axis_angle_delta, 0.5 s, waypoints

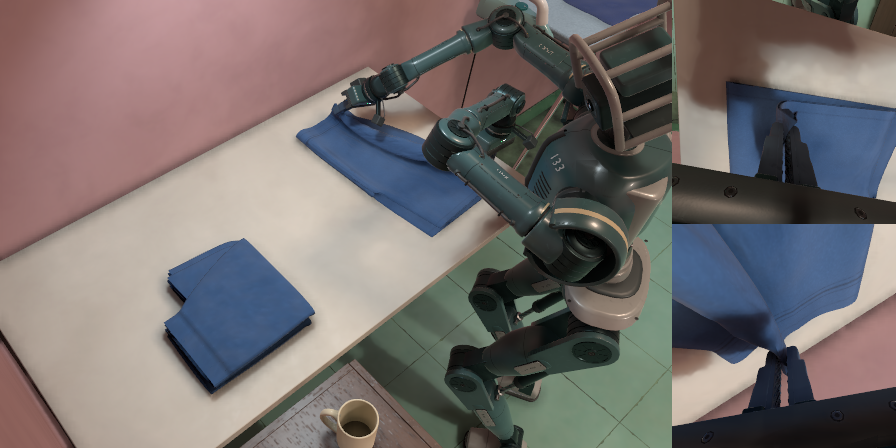R 688 -232 894, 68 -2 -73, 43 82 38, 8. L 266 -143 916, 5 10 -99, 46 88 11, 5. Base. Camera 207 1114 2107, 21 -61 -77, -93 -37 3

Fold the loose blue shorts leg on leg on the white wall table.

right position: 0.6 1.7 2.6; rotation: -0.89 0.45 -0.05 4.8; gripper: 0.4
left position: 2.1 3.8 7.2; rotation: -0.89 0.46 0.00 3.2; gripper: 0.0
